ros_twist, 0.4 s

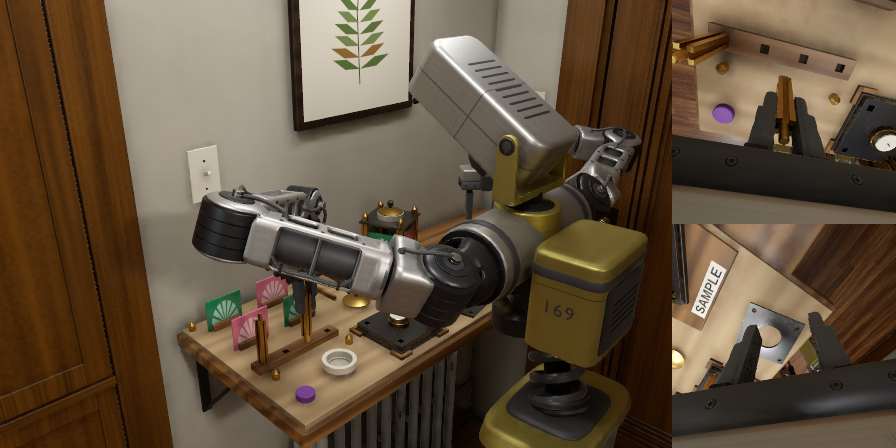R 319 -339 183, 0 0 -100, -71 -70 0, 48. L 389 170 129, 1 1 -100, -5 -100 -1, 16. Base. Camera -369 841 702, 66 -66 -37, -71 -70 -2

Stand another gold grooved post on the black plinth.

right_twist: {linear: {x: 0.000, y: 0.000, z: 0.000}, angular: {x: 0.00, y: 0.00, z: 0.00}}
right_gripper: {position: 0.048}
left_twist: {linear: {x: -0.170, y: -0.193, z: 0.000}, angular: {x: 0.00, y: 0.00, z: 0.00}}
left_gripper: {position: 0.010}
cmd_vel: {linear: {x: 0.000, y: 0.000}, angular: {z: 0.000}}
